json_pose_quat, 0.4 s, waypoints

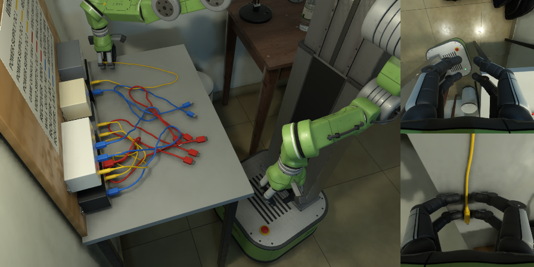R 437 -650 -3, 0 0 -100, 49 87 0, 19, tips 18 -18 130, 18 18 130, -18 17 131, -18 -18 130. L 278 197 51, 0 0 -100, 94 -35 0, 20, tips 18 18 147, 18 -18 147, -18 -18 147, -18 18 147. Base. Camera 686 432 841, -34 -53 -78, -84 54 0
{"right": {"position": [0.437, -0.650, -0.003], "rotation": [0.000, -0.255, -0.967, 0.000], "gripper": 0.019, "thumb": [0.018, -0.018, 0.130], "index": [0.018, 0.018, 0.130], "middle": [-0.018, 0.017, 0.131], "ring": [-0.018, -0.018, 0.130]}, "left": {"position": [0.278, 0.197, 0.051], "rotation": [0.003, 0.823, 0.568, 0.000], "gripper": 0.020, "thumb": [0.018, 0.018, 0.147], "index": [0.018, -0.018, 0.147], "middle": [-0.018, -0.018, 0.147], "ring": [-0.018, 0.018, 0.147]}, "base": [0.000, 0.000, 0.000]}

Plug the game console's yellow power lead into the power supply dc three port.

{"right": {"position": [0.436, -0.650, -0.006], "gripper": 0.016, "thumb": [0.018, -0.016, 0.130], "index": [0.018, 0.015, 0.130], "middle": [-0.018, 0.015, 0.130], "ring": [-0.018, -0.015, 0.130]}, "left": {"rotation": [0.003, 0.823, 0.568, -0.001], "thumb": [0.018, 0.017, 0.147], "middle": [-0.018, -0.017, 0.147]}}
